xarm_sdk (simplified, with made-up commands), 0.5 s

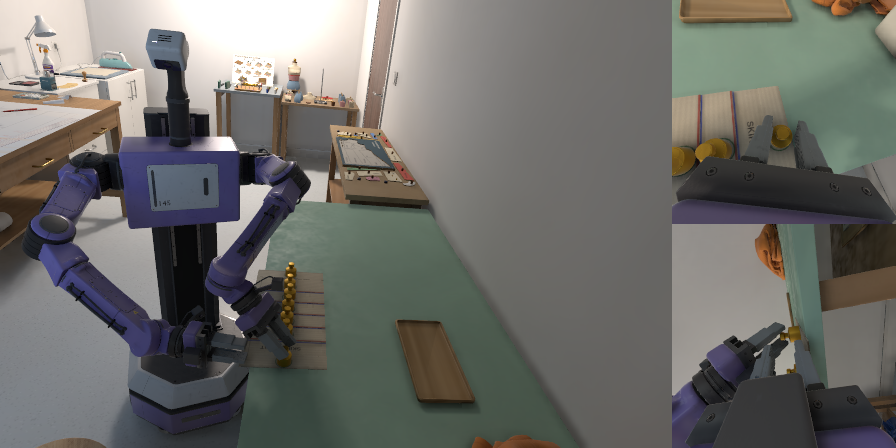R 658 75 33, 45 89 0, 0 0 -100, 30. L 688 168 47, 46 54 -70, 77 -64 0, 32. Base. Camera 1341 -47 715, -81 38 -45, 37 92 11
right.set_servo_cartesian([658.3, 75.1, 33.1, -90.0, 0.0, -26.9])
right.set_gripper_position(271)
left.set_servo_cartesian([687.8, 168.2, 47.2, 179.8, -45.3, 50.3])
left.set_gripper_position(293)
base.move(0.0, 0.0, 0.0)

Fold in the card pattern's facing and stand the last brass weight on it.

right.set_servo_cartesian([646.7, 41.6, 33.5, -90.0, 0.0, -26.9])
left.set_servo_cartesian([679.7, 166.2, 90.2, 179.7, -43.6, 51.2])
